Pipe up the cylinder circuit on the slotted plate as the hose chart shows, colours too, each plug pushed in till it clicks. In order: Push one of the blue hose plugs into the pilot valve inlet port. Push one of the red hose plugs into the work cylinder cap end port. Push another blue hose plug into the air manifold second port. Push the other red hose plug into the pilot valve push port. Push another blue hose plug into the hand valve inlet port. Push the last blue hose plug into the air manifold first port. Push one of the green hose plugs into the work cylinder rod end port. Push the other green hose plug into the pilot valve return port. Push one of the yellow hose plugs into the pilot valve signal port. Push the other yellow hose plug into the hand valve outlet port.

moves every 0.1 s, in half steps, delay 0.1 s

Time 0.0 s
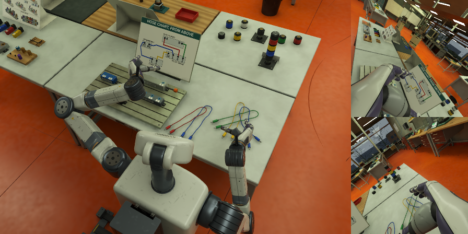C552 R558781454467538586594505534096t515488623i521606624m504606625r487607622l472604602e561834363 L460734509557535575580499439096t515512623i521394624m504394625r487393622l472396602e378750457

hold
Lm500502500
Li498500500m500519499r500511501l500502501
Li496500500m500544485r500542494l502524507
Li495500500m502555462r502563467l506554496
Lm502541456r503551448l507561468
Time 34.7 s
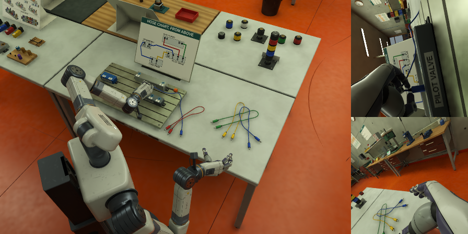C552 R536794426522538590596505474096t515488623i521606624m504606625r487607622l472604602e487847349 L441830565477541588408520467002t518465607i518440608m506457576r490460566l478461560e363766522

L514456456498500499500m500500499
L519438447496498498500i500501500
L523432445489494495500
L525438443480492492500
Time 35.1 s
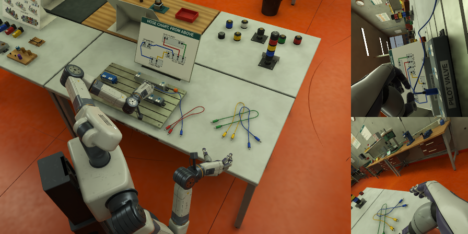C552 R536794426522538590596506474096t515488623i521606624m504606625r487607622l472604602e487847349 L445820555476544587409521464000t518464607i518441608m506457575r490460566l478461560e362764522

L531448439473488487500
L542460431467486484500
L549476423466484484500
L552494420465484486500
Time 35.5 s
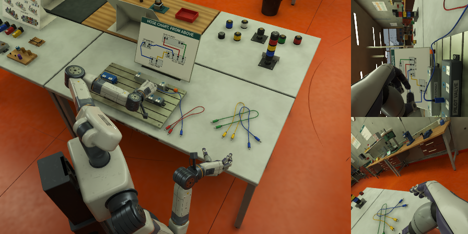C552 R536794426522538590596505474096t515488623i521606624m504606625r487607622l472604602e487847349 L452812541475563573415521452000t518464607i518441608m506457575r490460566l478461560e367770525

L554508421463484485500e589554530
L554518421464484483500e593544525
L552526422464484483500e590542518
L549534423466486484500
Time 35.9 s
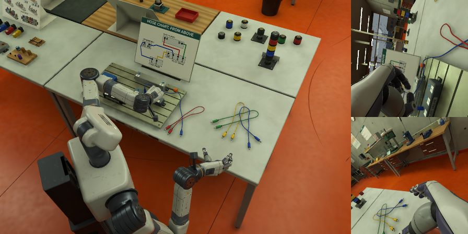C552 R536794426522538590596506474096t515488623i521606624m504606625r487607622l472604602e487847349 L463816525476582553423517439000t518464607i518441608m506457575r490460566l478461560e385779530

L547542427464484483500
L547546428464484483500
L543552431464484483500
L539560436466486484500
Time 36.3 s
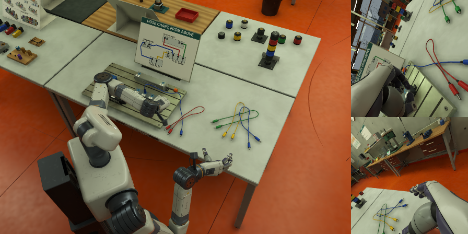C552 R536794426522538590596506474096t515488623i521606624m504606625r487607622l472604602e486847349 L472825509482594529431509428000t518464607i518441608m506457575r490460566l478461560e399789530

L531566446467488484500
L522568462474490489500
L512564477482492492500
L505554489
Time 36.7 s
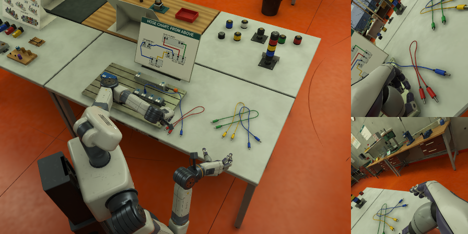C552 R536794426522538590596506474096t515488623i521606624m504606625r487607622l472604602e486847349 L477838500488599510437500422000t518464607i518441608m506457575r490460566l478461560e402796528

L502534496
L501516498
hold
hold
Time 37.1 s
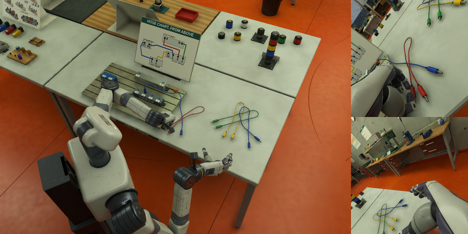C552 R536794426522538590596506474096t515488623i521606624m504606625r487607622l472604602e486847349 L477843499489599509438500422000t518464607i518441608m506457575r490460566l478461560e401798527

hold
L497510503e491492505
L493522506
L491532507500502500500
L491534505
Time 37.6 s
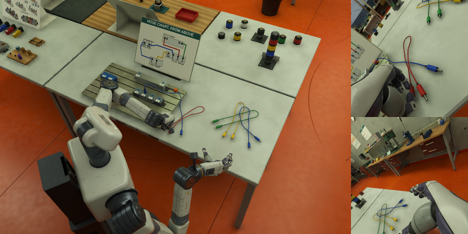C552 R536794426522538590596506474096t515488623i521606624m504606625r487607622l472604602e486847349 L476847500489599509437500422000t518464607i518441608m506457575r490460566l478461560e399797527

L494530504
L497526503
L497520501
L500514500
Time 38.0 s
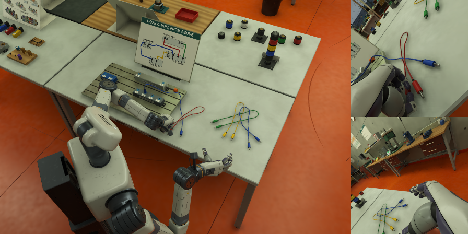C552 R536794426522538590596506474096t515488623i521606624m504606625r487607622l472604602e486847349 L475852501489599509437500422000t518464607i518441608m506457575r490460566l478461560e398798527

L501506498501498498500
L501502498501494498500
L501500498500492500500
L503500499500492500500
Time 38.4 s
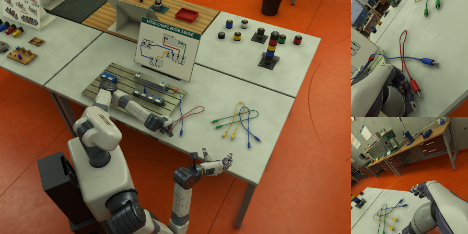C552 R536794426522538590596506474096t515488623i521606624m504606625r487607622l472604602e486847349 L475853501489599509439500420000t518464607i518441608m506457575r490460566l478461560e398799527

L503500497500492500500
L503500497500492500500
L503500499500492500500
L503500499500492500500
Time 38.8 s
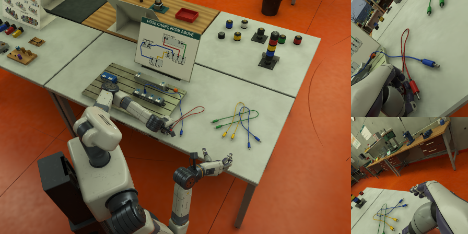C552 R536794426522538590596506474096t515488623i521606624m504606625r487607622l472604602e486847349 L476853500489599508444500417000t518464607i518441608m506457575r490460566l478461560e401801526

L502500496500490500500
L502500496500488500500
L503500497500488500500
L503500497500486500500
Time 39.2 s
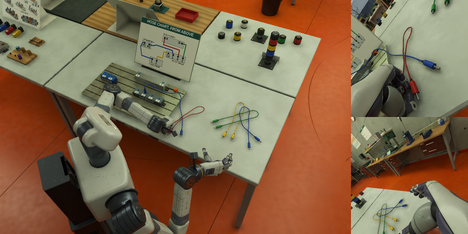C552 R536794426522538590596506474096t515488623i521606624m504606625r487607622l472604602e486847349 L476853499489599507450500413000t518464607i518441608m506457575r490460566l478461560e403803525

L504500495500484500500
L504500495500480500500
L505500493500478500500
L507500494500476500500
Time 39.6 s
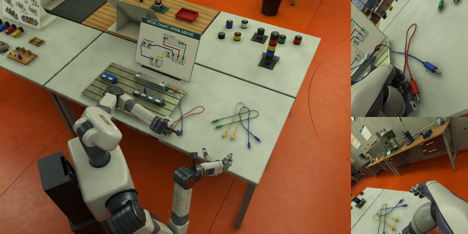C552 R536794426522538590596506474096t515488623i521606624m504606625r487607622l472604602e486847349 L477853499488599505462500408000t518464607i518441608m506457575r490460566l478461560e407806524

L508500492500476500500e534510492
L507500494500476500500e538486503
L504500495499480502500e540468508
L503500497499484502500e532464511
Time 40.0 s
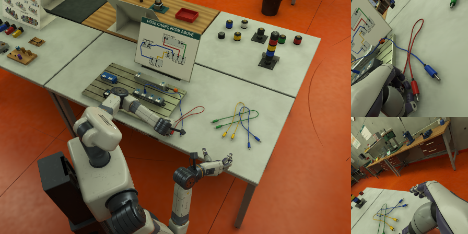C552 R536794426522538590596506474096t515488623i521606624m504606625r487607622l472604602e487847349 L478853497487599503477500403000t518464607i518441608m506457575r490460566l478461560e414805523

hold
hold
L498500499500500500500
L500500500
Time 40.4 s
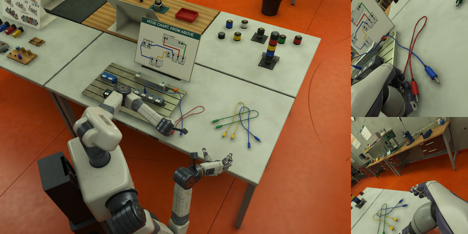C552 R536794426522538590596506474096t515488623i521606624m504606625r487607622l472604602e487847349 L478853497487599503480500402000t518464607i518441608m506457575r490460566l478461560e416802524

hold
hold
hold
hold
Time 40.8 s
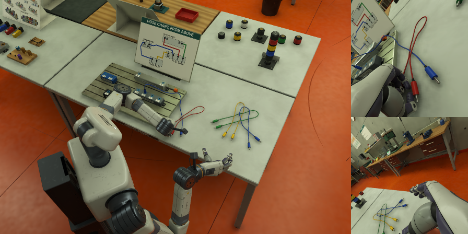C552 R536794426522538590596506474096t515488623i521606624m504606625r487607622l472604602e487847349 L479853497487599503480500402000t518464607i518441608m506457575r490460566l478461560e417802524

hold
L500484500t499507500i499494500e506480507
L500470500498502499500t499508501i499492500e505464513
L502468501497510497500e491464516
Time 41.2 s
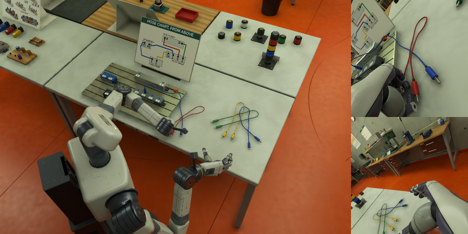C552 R536794426522538590596506474096t515488623i521606624m504606625r487607622l472604602e487847349 L479850497487599503480500402008t517469607i518437608m506457575r490460566l478461560e417799525

L501482503493518495500t500503500i500497500e475474514
L501490503489526491500
L500490504485530489500
L501488503484534487500
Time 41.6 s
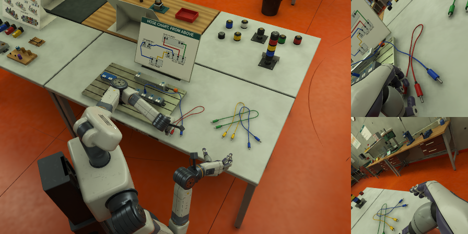C552 R536794426522538590596506474096t515488623i521606624m504606625r487607622l472604602e486847349 L479847497492600497464495407012t517472607i518434608m506457575r490460566l478461560e410794528

L501488503484536487500
L501490503484538487500
L501490503484538487500
L502490505485536485500
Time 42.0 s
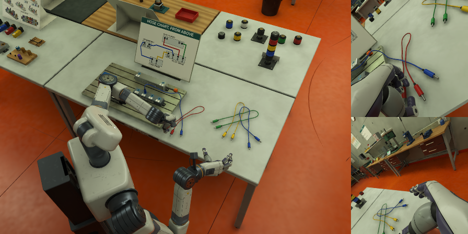C552 R536794426522538590596506474096t515488623i521606624m504606625r487607622l472604602e486847349 L480845497499599488442489420012t517472607i518434608m506457575r490460566l478461560e396788530

L502490505485536485500
L504490506484536487500
L504490506484536487500
L506492507484536487500
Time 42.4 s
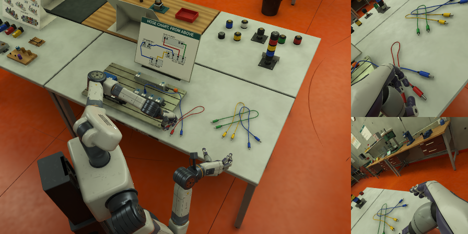C552 R536794426522538590596506474096t515488623i521606624m504606625r487607622l472604602e486847349 L481843498503597477422488438012t517472607i518434608m506457575r490460566l478461560e385782529

L506494507484538487500
L507494509484538487500
L507496509482536486500
L507500509484536487500
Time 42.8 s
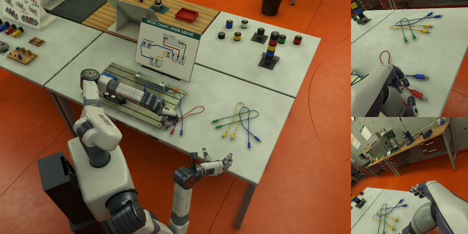C552 R536794426522538590596506474096t515488623i521606624m504606625r487607622l472604602e486847349 L482842499504594465408490461012t517472607i518434608m506457575r490460566l478461560e379778528

L507504509484536487500
L508506508484536487500
L506508507483534489500
L505508504487532490500
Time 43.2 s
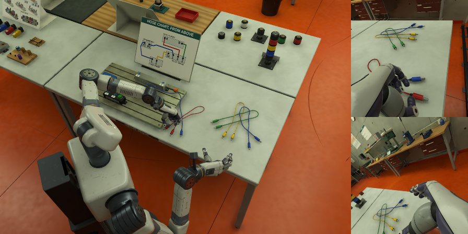C552 R536794426522538590596506474096t515488623i521606624m504606625r487607622l472604602e486847349 L483842500502589454401495485012t517472607i518434608m506457575r490460566l478461560e379778528

L503506503489528491500
L502508501490520492500
L502508501494514493500
L500506500497508497500
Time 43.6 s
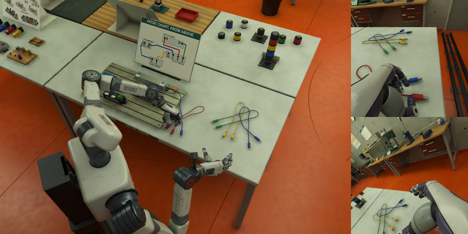C552 R536794426522538590596506474096t515488623i521606624m504606625r487607622l472604602e487847349 L484844500500586449400500500012t517472607i518434608m506457575r490460566l478461560e381781529

hold
hold
hold
L500508494500502500500
L500518489500504500500
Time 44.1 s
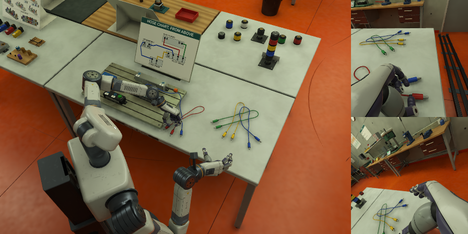C552 R536794426522538590596506474096t515488623i521606624m504606625r487607622l472604602e486847349 L484844500499586448400500502012t517472607i518434608m506457575r490460566l478461560e381781529

L500528485500506500500
L500530485500506500500
L499530487
L497528490502502501500
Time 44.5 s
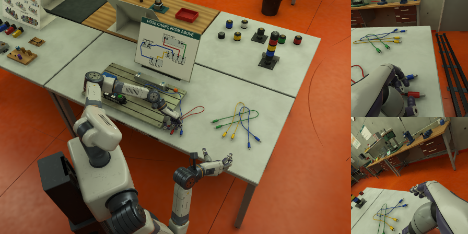C552 R536794426522538590596506474096t515488623i521606624m504606625r487607622l472604602e486847349 L483850497497585448400500506012t517472607i518434608m506457575r490460566l478461560e383784529

L498524495502502501500
L499518497e508502501
Le504496502
L500502500
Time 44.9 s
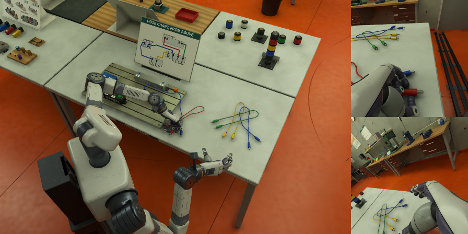C552 R536794426522538590596506474096t515488623i521606624m504606625r487607622l472604602e486847349 L483853496496586449400500507012t517472607i518434608m506457575r490460566l478461560e385785529

Lr500499500
hold
hold
hold
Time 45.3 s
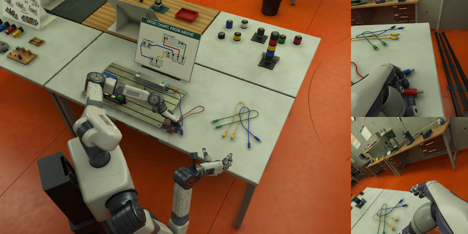C552 R536794426522538590596506474096t515488623i521606624m504606625r487607622l472604602e486847349 L483854496496586449400500507012t517472606i518434608m506457575r490460566l478461560e385784529

hold
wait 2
Lt500501500
Lt500495500i500505500
hold
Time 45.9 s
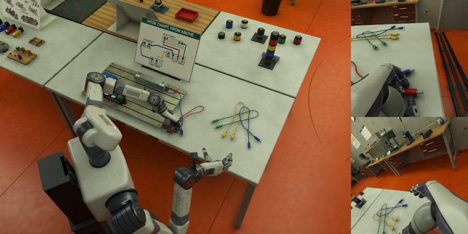C552 R536794426522538590596506474096t515488623i521606624m504606625r487607622l472604602e486847349 L483854496496586449400500507012t517472606i518434608m506457575r490460566l478461560e384784529

Lt500496500i500505500
Lt500498500i501505500
Li501505500
Lt500502500i500501500
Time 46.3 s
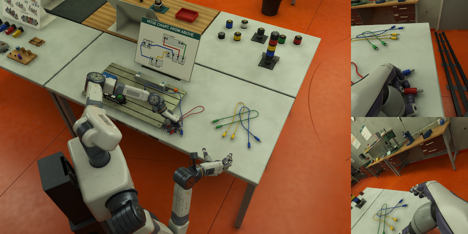C552 R536794426522538590596506474096t515488623i521606624m504606625r487607622l472604602e486847349 L483853496496586449400500507004t518468607i518440608m506457575r490460566l478461560e384784529

Lt500495497i501507496m500500498r500500498l501500499
Lt501488494i502513493m500500497r500500497l501500497
Lt502485493i503514492m500500497r500500497
Lt501490496i502509496m500500497r500500497l501500497
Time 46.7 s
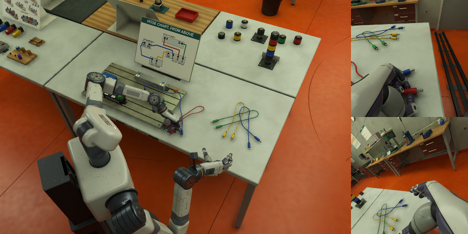C552 R536794426522538590596506474096t515488623i521606624m504606625r487607622l472604602e486847349 L483854496496586449400500507002t518467606i519443607m506457572r490460564l479460558e384784529

Lt500493497i501507497m500500497r500500497
Lm500500497r500500497l500500498
Lm500500497r500500497l500500498
Lt501492496m500500497l500500498
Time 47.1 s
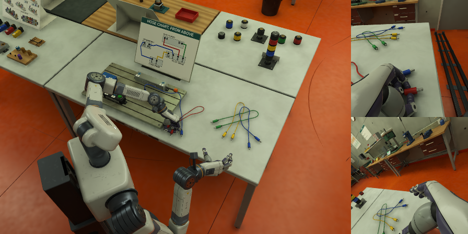C552 R536794426522538590596506474096t515488623i521606624m504606625r487607622l472604602e486847349 L483854496496586449400500507001t518466606i518443607m507457569r490460561l479460555e385784529

Li502508496m500500497r500499497l500499498
L499498502
L500480506i502509496m500500497l500499498
L502456516502500501500
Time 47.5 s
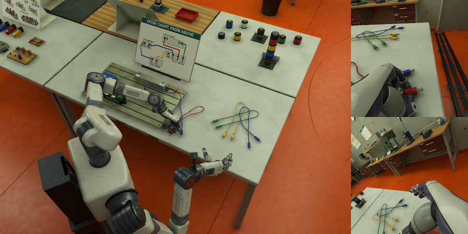C552 R536794426522538590596506474096t515488623i521606624m504606625r487607622l472604602e486847349 L483853496496586449400500507001t518466606i519443608m507457565r490459558l479459553e384784529

L503434534511498500500t500491496m500499498r499499499
L504424554521496502500
L502426570531492504500
L501432581536492506500t501490495i501510495m500499500r500499499l500499499
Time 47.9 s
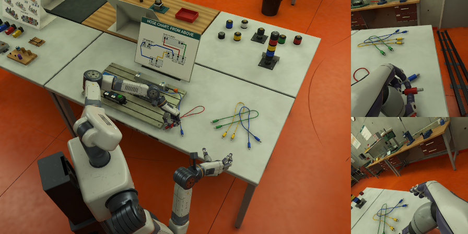C552 R536794426522538590596506474096t515488623i521606624m504606625r487607622l472604602e486847349 L483841504496590457400498505002t518466606i520443608m507456563r490458557l478459552e381779529

L497438585539492505500t501491496i500509496
L492442588539492505500t501489494i501510494r500499499
L487448590539492505500t501490495m500500499
L482452592538492507500t501491496i502509495
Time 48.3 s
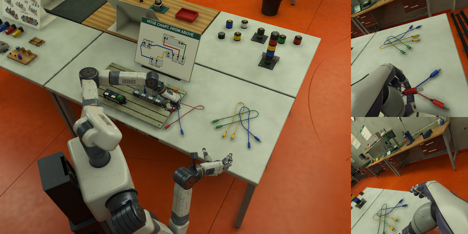C552 R536794426522538590596506474096t515488623i521606624m504606625r487607622l472604602e486847349 L482829522495598482400494498002t518466606i519443608m507455563r490457556l478458551e379775529

L475460592538492507500t501490495
L466464592541492506500t501491496
L460468592541492506500
L453472589541492506500t501490495m500500501
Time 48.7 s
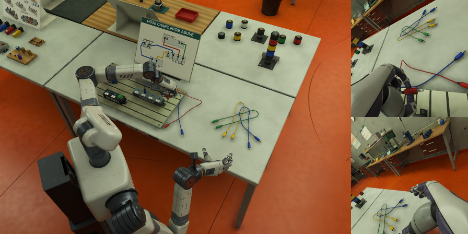C552 R536794426522538590596506474096t515488623i521606624m504606625r487607622l472604602e486847349 L477821542491599508401492490002t518466606i520443608m507455562r490457556l478458551e375772528

L449476587539492505500t501491495
L445480586539492505500
L442484584539492505500t501491496
L438486583541492506500
